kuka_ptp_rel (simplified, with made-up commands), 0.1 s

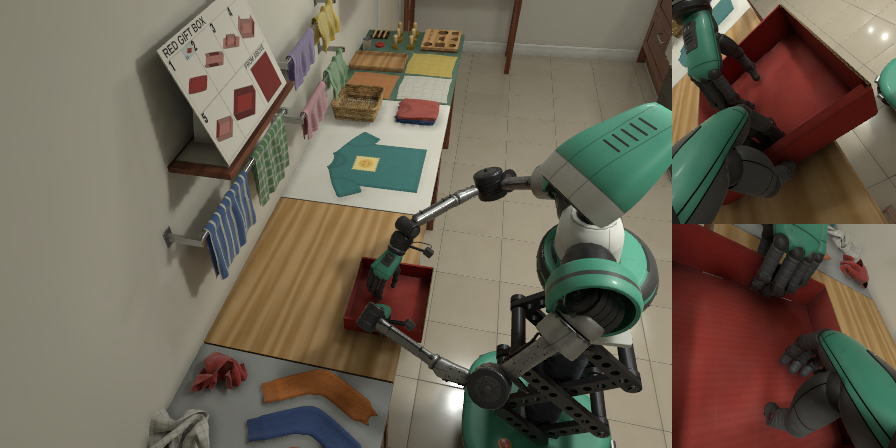R joints 62 31 -70 85 68 -52 -12, 541 -20 17, 0 0 -100, 52 85 0, 48, tips 16 20 123, 21 85 125, 4 81 125, -12 85 122, -27 87 109. L joints 47 31 -37 78 78 -84 -66, 521 150 21, 0 4 -100, 0 100 4, 8, tips 16 -43 122, 20 -65 124, 4 -66 124, -12 -65 121, -27 -67 109. Torso joints 256. Base. Camera 359 1027 1303, 23 -70 -68, -96 -26 -6

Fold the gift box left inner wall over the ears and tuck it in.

R: GRIP(58.1)
L: PTP_REL {A1 -0.24, A2 0.18, A3 0.24, A4 0.11, A5 0.19, A6 0.16, A7 -0.09}
L: GRIP(0.3)
L: SET_index({index_x 0.4, index_y 1.3, index_z -0.3})
L: SET_middle({middle_x -0.1, middle_y 1.2, middle_z -0.6})
L: SET_little({little_x 0.0, little_y 1.1, little_z -0.5})
